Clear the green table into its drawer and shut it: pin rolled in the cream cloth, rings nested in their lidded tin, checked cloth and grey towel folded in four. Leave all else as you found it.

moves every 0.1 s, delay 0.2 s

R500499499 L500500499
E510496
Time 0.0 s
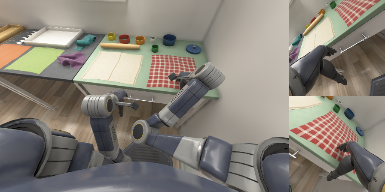C557 R550608333500600500508500600096t515488623i521606624m504606625r487607622l472604602e502602271 L473616311500600500492500400096t515512623i521394624m504394625r487393622l472396602e472628244 E504557

E534485
E567471
R500500499 E599457
E622447
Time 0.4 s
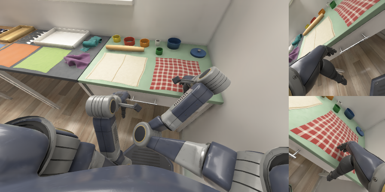C555 R557608328500600500516500599096t515488623i521606624m504606625r487607622l472604602e504602270 L479617313500600500484500401096t515512623i521394624m504394625r487393622l472396602e472629245 E509555

L500499499 E630444
E622447
E599457
E563472
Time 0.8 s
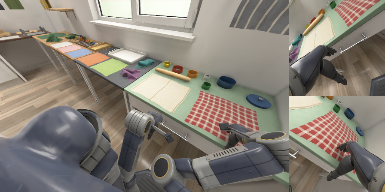C541 R600613279500600500567500574096t515488623i521606624m504606625r487607622l472604602e524607259 L526622308500600500433500426096t515512623i521394624m504394625r487393622l472396602e484634255 E542541

hold
hold
hold
hold
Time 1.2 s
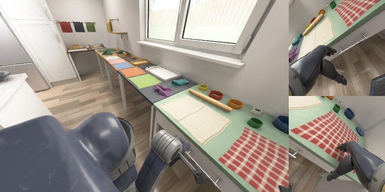C536 R608615255500600500581500558096t515488623i521606624m504606625r487607622l472604602e530609252 L542624300500600500419500442096t515512623i521394624m504394625r487393622l472396602e490636257 E554536

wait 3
R500496499e500497500 L500497499e500497500
R500490499e500491500 L500490499e500491500
R499483500e500483500 L499483500e500483500
R499477500e501478501 L499477500e505478497
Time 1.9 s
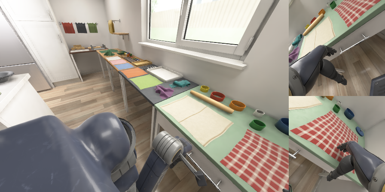C535 R609615255500600500582500558096t515488623i521606624m504606625r487607622l472604602e530610252 L542624300500600500418500442096t515512623i521394624m504394625r487393622l472396602e490636257 E554535

R499472499e503475503 L499472499e514474492
R500475499e502477502 L500475499e509476495
R500478499e501479500 L500478499e503478499
R499480499e500480499 L499480500e499480501
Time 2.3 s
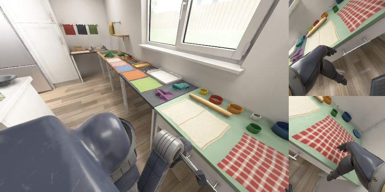C535 R609613255500600500582500558096t515488623i521606624m504606625r487607622l472604602e531608253 L542622300500600500418500442096t515512623i521394624m504394625r487393622l472396602e494634255 E554535

R499480499e500480500 L499479500e499480501
R499480500e499480499 L499480499e498480501
R500480500e500480500 L500479499e499480500
R500481499e499480499 L500481499e496481502
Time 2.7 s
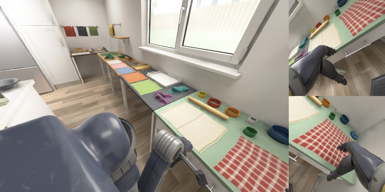C535 R609614255500600500582500558096t515488623i521606624m504606625r487607622l472604602e531608253 L542622300500600500418500442096t515512623i521394624m504394625r487393622l472396602e493634255 E554535

R499485499e497483497 L499486499e486484508
Re497491497 L499493499e488492507
R499498499
hold
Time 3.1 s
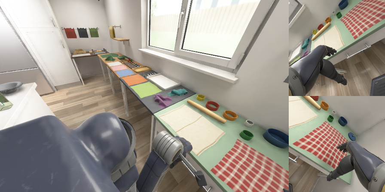C535 R609616255500600500581500558096t515488623i521606624m504606625r487607622l472604602e530609252 L542624300500600500418500442096t515512623i521394624m504394625r487393622l472396602e489636257 E554535

hold
hold
hold
B502504499
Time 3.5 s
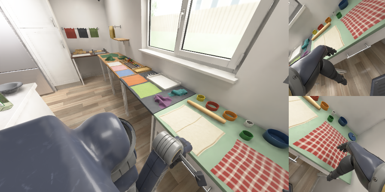C535 R609615255500600500582500558096t515488623i521606624m504606625r487607622l472604602e530609252 L542624300500600500418500442096t515512623i521394624m504394625r487393622l472396602e490636257 E554535

B505513498
B509523497
R498499504 B514533495
B518542494
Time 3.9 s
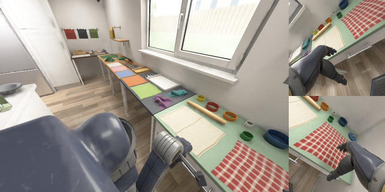C535 R609616255500600500582500558096t515488623i521606624m504606625r487607622l472604602e530609253 L542624300500600500418500442096t515512623i521394624m504394625r487393622l472396602e489636259 E554535

B520550493
B522555492
B524559491
B525560491
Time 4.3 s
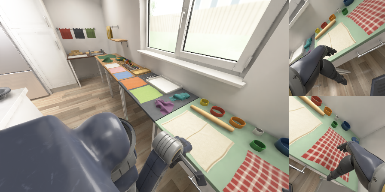C535 R609615255500600500582500558096t515488623i521606624m504606625r487607622l472604602e531609249 L542624300500600500418500442096t515512623i521394624m504394625r487393622l472396602e490636254 E554535

B525560491
B524558492
B523554492
B520548493
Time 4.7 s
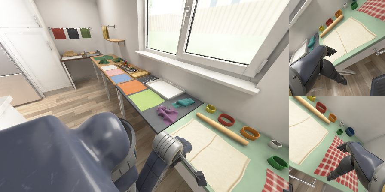C535 R609615255500600500582500558096t515488623i521606624m504606625r487607622l472604602e530609251 L542624300500600500418500442096t515512623i521394624m504394625r487393622l472396602e490636257 E554535

B517541494
B513533495
B509523496
B505512498
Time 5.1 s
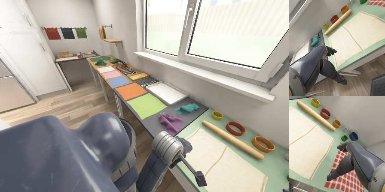C536 R609615254500600499582500558096t515488623i521606624m504606625r487607622l472604602e530609251 L542624299500600500418500442096t515512623i521394624m504394625r487393622l472396602e490636256 E554535

hold
hold
hold
hold
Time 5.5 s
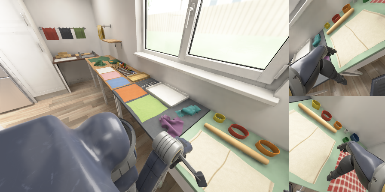C535 R609615254500600500582500558096t515488623i521606624m504606625r487607622l472604602e530609252 L542624299500600500418500442096t515512623i521394624m504394625r487393622l472396602e490636257 E554535

hold
hold
hold
hold
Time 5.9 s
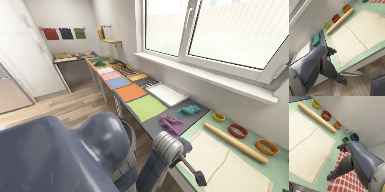C535 R609615255500600500582500558096t515488623i521606624m504606625r487607622l472604602e530609252 L542624300500600500418500442096t515512623i521394624m504394625r487393622l472396602e490636257 E554535

E493503
E471510
E438520
E404530
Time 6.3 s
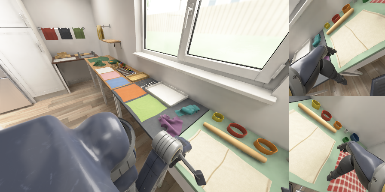C536 R608615256500600500581500559096t515488623i521606624m504606625r487607622l472604602e530609252 L541624300500600500419500441096t515512623i521394624m504394625r487393622l472396602e489636257 E553536

E378538
E366542
E368542
E385537
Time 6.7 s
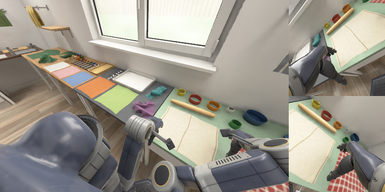C543 R588612299500600500550500586096t515488623i521606624m504606625r487607622l472604602e518606263 L509621312500600500449500414096t515512623i521394624m504394625r487393622l472396602e479633252 E530543

E415527
hold
hold
hold
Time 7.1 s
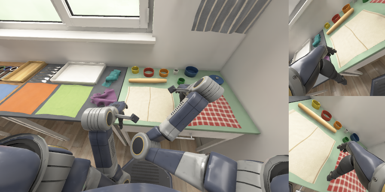C552 R547609333500600500505500600096t515488623i521606624m504606625r487607622l472604602e500603270 L470618309500600500494500400096t515512623i521394624m504394625r487393622l472396602e471630241 E503552

hold
hold
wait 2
L506499517501499500500t500499500i500501500r500502500l500501501
L511499532502499500500t500493502i500504501m500502500
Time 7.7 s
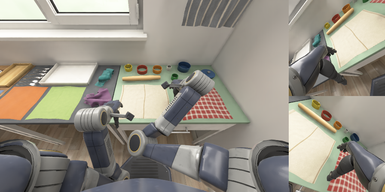C553 R542609335500600500501500600096t515488623i521606624m504606625r487607622l472604602e499603270 L467618308500600500499500400096t515512623i521394624m504394625r487393622l472396602e471630240 E500553

L509499525t500499500i500501500e514494516
Le492503511
Li500499500e481507507
L499499498t500501500e481507506
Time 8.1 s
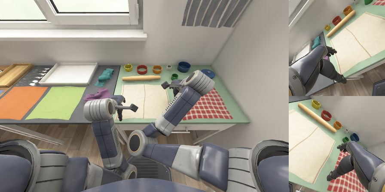C553 R542609335500600500501500600096t515488623i521606624m504606625r487607622l472604602e498603270 L470617317500600501500501400096t515509624i521397625m504395625r488395622l472397603e476628246 E500553

L502499506t500498501i500502501m500502500r500502500l500501501e490502508
L508499523501499500500t500498501e509495514
L511499530502499500500e517492517
L507499518e506497512
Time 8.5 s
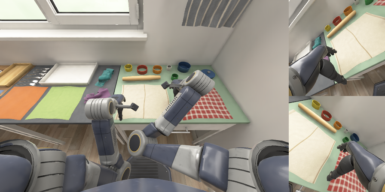C553 R542609335500600500501500600096t515488623i521606624m504606625r487607622l472604602e499603270 L471617320500600502500502400096t515510624i521397625m504397625r488396622l472397603e474628251 E500553

L502499505e493502507
L500499501t500498500i500501500m500502500r500502500l500501500e490503505
L505499514t500494501e500498510
L512499532502499500500t500498500m500502500r500502500l500501501e506494520
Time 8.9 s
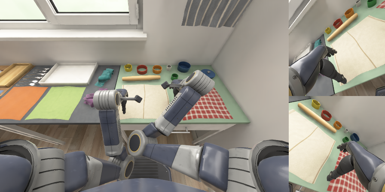C553 R542609335500600500501500600096t515488623i521606624m504606625r487607622l472604602e498603270 L473617327500600503501503400096t515509624i521398625m504397625r488397622l472399604e473628254 E500553

L515498541t500495501i500502501m500502500r500503500e503493527
L514498542502499500500t500485502i500509502m500505500r500504500l499500500e501492528
L514498542503498500500t500498500i500504500m500501500
L514498542504498500500t500489501i500505501m500503501r500504500l500502501
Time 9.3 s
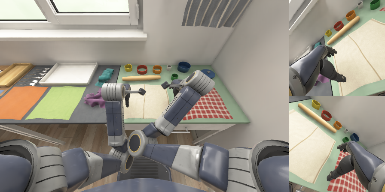C553 R542609335500600500501500600096t515488623i521606624m504606625r487607622l472604602e498603270 L477617338499600504502504400090t515505625i521399626m504400625r488400622l472402605e475626262 E500553

L515497542t500507498i500496498m500503500l500499500e507487524
L514497542503499499500t500502499i500500499m500505500r500504500l500501501e499488527
L514498542503499499500t500503499m500504500l501503501e495488527
L514498542503499500500t500498500i500503500m500504500r500504500l501504502e499486525
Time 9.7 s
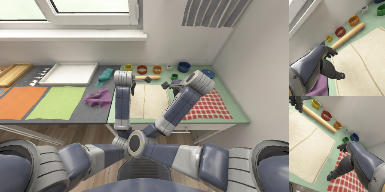C553 R542609335500600500501500600096t515488623i521606624m504606625r487607622l472604602e498603270 L484616360499600507504507400078t515497625i521404626m504404626r488405621l472402606e478619276 E500553

L514499541503499500500t500498500i500504500l500502501e501485523
L513502539503499500500i500504500l500502501e500485521
L511506535503499500500t500495500m500502500
L510509533t500484500i500507501m500505500
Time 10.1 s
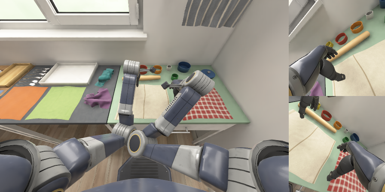C553 R542609335500600500501500600096t515488623i521606624m504606625r487607622l472604602e499603269 L489616376499599510505510401075t515498625i521407626m504409625r488409621l472406607e478614284 E500553

L509512531t500499500i500501500m500501500
L507514529t500505500m500499500
L507515528t500509499
L507514526
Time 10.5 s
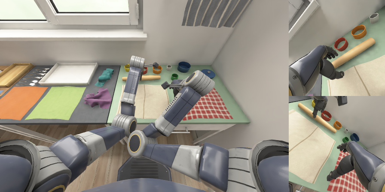C553 R542609335500600500501500600096t515488623i521606624m504606625r487607622l472604602e498603269 L494621392499599512506512401063t515490625i521412626m504412625r488409621l472407608e478606293 E500553

L505509517
hold
hold
hold
